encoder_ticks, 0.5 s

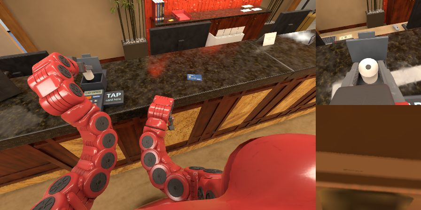R joints 19 8 -34 26 -75 -39 -33, 526 -170 987, 0 0 -100, 0 -100 0, 80. L joints 18 19 -30 27 -41 -36 -26, 752 145 1332, 81 -11 -57, -14 -99 0, 38. Torso joints 839. Camera 158 -22 1700, 61 -19 -77, -29 -96 0
2260,2139,1658,2343,1196,1600,1673,80,2248,2262,1712,2358,1586,1638,1753,38,839

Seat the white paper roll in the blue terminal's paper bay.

2259,2139,1658,2343,1195,1600,1672,80,2306,2251,1715,2319,1642,1664,1815,35,839
